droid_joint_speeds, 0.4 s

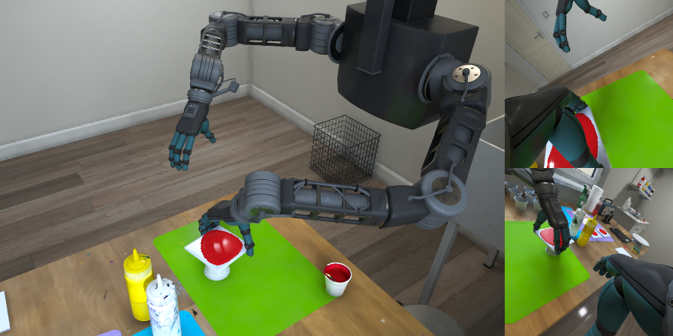R joints 89 49 -90 105 -105 55 -147, 572 -118 156, -5 8 -100, 87 50 0, 96, tips 14 -27 114, 21 121 115, 4 122 116, -13 122 112. L joints 62 31 -57 72 88 -72 -45, 626 119 74, -1 -2 -100, -26 97 -1, 96, tips 15 15 121, 21 -106 124, 4 -102 126, -12 -104 122. Torso joints 308. Camera 1007 754 773, -47 -68 -56, -83 56 2

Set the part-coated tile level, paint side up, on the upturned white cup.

[0.00, 0.00, 0.00, 0.00, 0.00, 0.00, 0.00, 0.00, 0.000, 0.000, 0.000, 0.000, 0.000, 0.000, 0.000, 0.000, 0.000, 0.000, 0.000, 0.000, 0.00, -0.02, 0.00, -0.03, -0.01, 0.01, -0.02, 0.07, 0.000, 0.000, 0.000, 0.000, 0.000, 0.000, 0.000, 0.000, 0.000, 0.000, 0.000, 0.000, 0.000]
